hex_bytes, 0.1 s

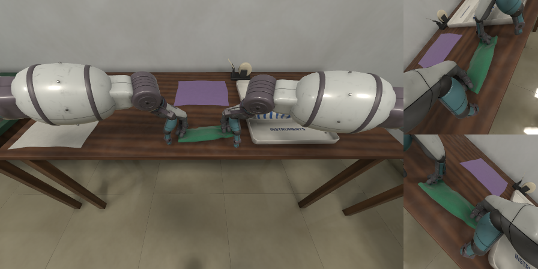R 121 491 425, 4 98 -20, -27 20 94, 83, tips 21 6 153, 30 110 155, 6 109 155. L -112 493 423, -13 97 -20, -53 -24 -81, 49, tips 21 -23 153, 30 -91 155, 6 -93 155. Base. Head 0 49. Camera 1322, 0 75 66, 100 0 0

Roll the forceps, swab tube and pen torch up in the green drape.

7EA84B7EF8008008004758008008008008008008008008007C77B37ED8008008009368008008008007F27FF800800800800800800800800
